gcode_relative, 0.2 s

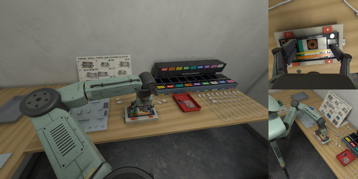R 629 -116 47, 21 -1 -98, -13 -99 -2, 99. Base. Camera 241 -12 518, 78 -11 -62, -14 -99 0

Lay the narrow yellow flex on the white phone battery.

G91 G1 X0.0 Y0.0 Z0.0 A0.0 B0.0 C0.0 S113.9
